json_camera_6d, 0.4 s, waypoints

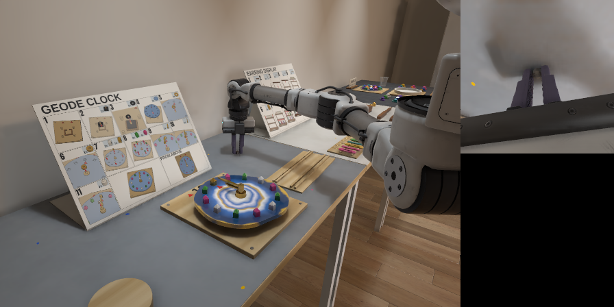R 26 -13 1103, -2 92 39, 99 -3 11, 14. Base. Camera 426, 1 -92 -38
{"arm": {"position": [0.026, -0.013, 1.103], "rotation": [-0.108, -0.385, 0.917, 0.994, -0.027, 0.105], "gripper": 0.014}, "base": [0.000, 0.000, 0.000]}

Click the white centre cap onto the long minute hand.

{"arm": {"position": [0.027, -0.026, 1.096], "rotation": [-0.107, -0.385, 0.917, 0.994, -0.027, 0.105], "gripper": 0.000}, "base": [0.000, 0.000, 0.000]}
